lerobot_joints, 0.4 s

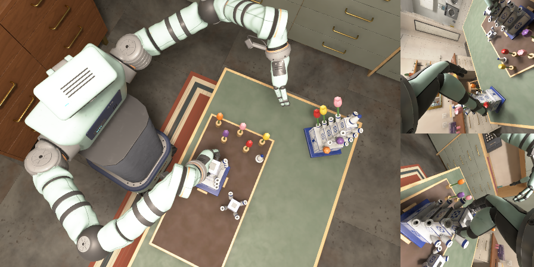R joints 109 46 -61 90 126 -77 -11, 532 30 197, 33 3 -94, -12 99 -1, 37, tips 12 15 104, 18 64 105, 4 65 105. L joints 109 79 -53 76 131 -96 -12, 604 322 314, 38 22 -90, -50 86 0, 81, tips 13 10 103, 18 -89 104, 3 -90 105. Torso joints 148. Base. Camera 590 -129 1102, -15 25 -96, 86 52 0
{"right_j1.pos": 109.5, "right_j2.pos": 46.2, "right_j3.pos": -61.1, "right_j4.pos": 89.9, "right_j5.pos": 125.9, "right_j6.pos": -76.9, "right_j7.pos": -11.3, "right_grip.pos": 46, "right_thumb_x.pos": 12.2, "right_thumb_y.pos": 15.1, "right_thumb_z.pos": 104.3, "right_index_x.pos": 17.7, "right_index_y.pos": 64.4, "right_index_z.pos": 105.2, "right_middle_x.pos": 3.5, "right_middle_y.pos": 65.2, "right_middle_z.pos": 104.9, "left_j1.pos": 108.7, "left_j2.pos": 79.0, "left_j3.pos": -53.3, "left_j4.pos": 76.2, "left_j5.pos": 130.6, "left_j6.pos": -95.6, "left_j7.pos": -11.7, "left_grip.pos": 100, "left_thumb_x.pos": 12.8, "left_thumb_y.pos": 10.3, "left_thumb_z.pos": 103.3, "left_index_x.pos": 17.8, "left_index_y.pos": -89.0, "left_index_z.pos": 104.3, "left_middle_x.pos": 3.4, "left_middle_y.pos": -89.5, "left_middle_z.pos": 105.3, "t1.pos": 148.3, "forward.pos": 0.0, "left.pos": 0.0, "turn_left.pos": 0.0}

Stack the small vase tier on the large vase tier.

{"right_j1.pos": 109.0, "right_j2.pos": 46.2, "right_j3.pos": -61.2, "right_j4.pos": 90.3, "right_j5.pos": 125.4, "right_j6.pos": -76.6, "right_j7.pos": -11.3, "right_grip.pos": 27, "right_thumb_x.pos": 12.9, "right_thumb_y.pos": 31.1, "right_thumb_z.pos": 101.3, "right_index_x.pos": 16.9, "right_index_y.pos": 53.3, "right_index_z.pos": 103.1, "right_middle_x.pos": 3.6, "right_middle_y.pos": 60.8, "right_middle_z.pos": 104.2, "left_j1.pos": 108.7, "left_j2.pos": 79.0, "left_j3.pos": -53.4, "left_j4.pos": 76.2, "left_j5.pos": 130.6, "left_j6.pos": -95.6, "left_j7.pos": -11.7, "left_grip.pos": 100, "left_thumb_x.pos": 12.7, "left_thumb_y.pos": 10.2, "left_thumb_z.pos": 103.3, "left_index_x.pos": 17.8, "left_index_y.pos": -89.0, "left_index_z.pos": 104.3, "left_middle_x.pos": 3.4, "left_middle_y.pos": -89.4, "left_middle_z.pos": 105.3, "t1.pos": 148.4, "forward.pos": 0.0, "left.pos": 0.1, "turn_left.pos": 0.0}
